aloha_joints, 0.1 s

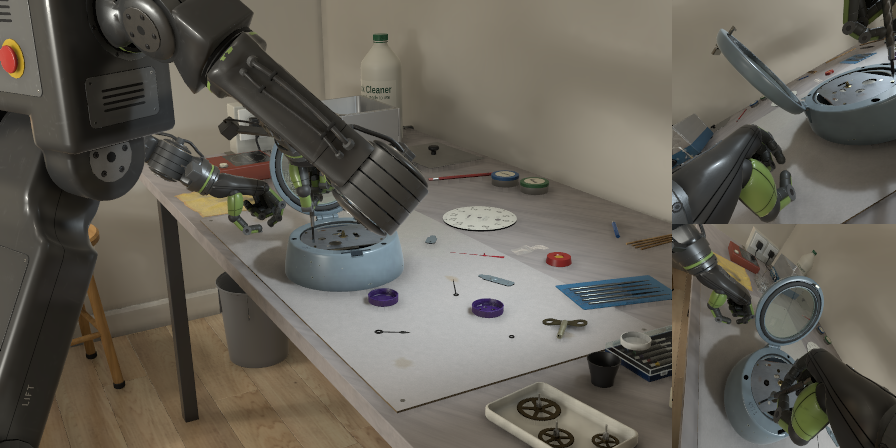R joints 21 48 -53 134 13 -74 47, 369 -140 124, 9 -3 -100, 93 35 7, 0, tips 17 36 106, 19 53 109, 6 45 63, -10 43 55, -22 42 50. L joints 49 41 -97 99 -13 -26 92, 449 52 26, 16 -33 -93, -83 46 -31, 3, tips 17 -34 107, 18 -60 107, 6 -43 74, -10 -40 66, -21 -39 59. Torso joints 472. Base. Camera -620 -997 554, 73 60 -33, 62 -78 -4
[0.861, 0.720, -1.685, 1.727, -0.226, -0.445, 1.609, 0.03, 0.017, -0.034, 0.107, 0.018, -0.060, 0.107, 0.006, -0.043, 0.074, -0.010, -0.040, 0.066, -0.021, -0.039, 0.059, 0.362, 0.843, -0.933, 2.343, 0.233, -1.290, 0.813, 0.00, 0.017, 0.036, 0.106, 0.019, 0.053, 0.109, 0.006, 0.045, 0.063, -0.010, 0.043, 0.055, -0.022, 0.042, 0.050, 0.472, 0.000, 0.000, 0.000]

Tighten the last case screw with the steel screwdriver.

[0.860, 0.719, -1.685, 1.725, -0.226, -0.444, 1.610, 0.03, 0.017, -0.034, 0.107, 0.018, -0.060, 0.107, 0.006, -0.043, 0.073, -0.010, -0.040, 0.066, -0.021, -0.039, 0.059, 0.500, 1.005, -1.014, 2.263, 0.607, -0.915, 0.401, 0.00, 0.018, 0.049, 0.098, 0.022, 0.041, 0.100, 0.006, 0.045, 0.063, -0.010, 0.043, 0.056, -0.021, 0.042, 0.050, 0.472, 0.000, 0.000, 0.000]
